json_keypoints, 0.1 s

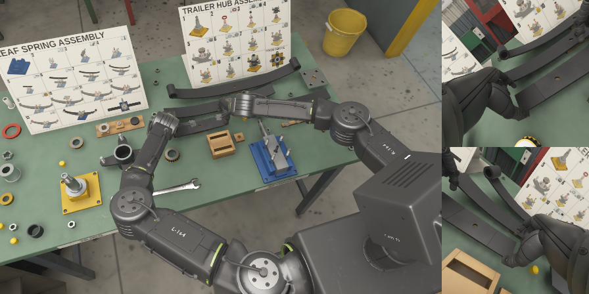R 646 99 48, -1 14 -99, 100 1 0, 34, tips 13 7 104, 13 71 105, 6 36 62, -8 34 55, -18 33 50. L 649 271 45, 0 -15 -99, -100 0 0, 34, tips 13 -7 105, 13 -72 106, 5 -37 62, -8 -34 56, -18 -33 50. Base. Camera 41 324 988, 45 -17 -88, -30 -95 3
{"right": {"points": [647.1, 82.7, 167.0, 619.7, 99.1, 48.3, 673.3, 99.6, 48.0], "thumb": [12.7, 7.4, 104.3], "index": [12.8, 71.2, 105.2], "middle": [5.7, 36.2, 62.1], "ring": [-7.9, 33.7, 55.1], "little": [-18.3, 33.0, 49.5]}, "left": {"points": [648.7, 288.3, 163.5, 621.4, 270.9, 44.8, 675.8, 270.9, 44.7], "thumb": [12.6, -7.1, 104.8], "index": [12.5, -71.6, 105.6], "middle": [5.3, -36.7, 62.4], "ring": [-8.1, -33.7, 55.5], "little": [-18.2, -33.0, 50.2]}, "base": [0.0, 0.0, 0.000]}

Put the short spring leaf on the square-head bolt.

{"right": {"points": [647.7, 83.7, 163.0, 621.2, 100.3, 44.0, 675.0, 100.4, 44.3], "thumb": [12.8, 7.2, 104.3], "index": [12.9, 71.3, 105.2], "ring": [-7.9, 33.8, 54.4], "little": [-18.2, 33.0, 49.6]}, "left": {"points": [648.7, 287.7, 163.5, 621.3, 270.4, 44.7, 675.8, 270.4, 44.7], "thumb": [12.7, -6.9, 104.8], "index": [12.5, -71.8, 105.3], "middle": [5.4, -36.7, 62.9], "ring": [-8.1, -33.8, 55.5], "little": [-18.1, -33.0, 50.3]}, "base": [0.0, 0.1, 0.000]}
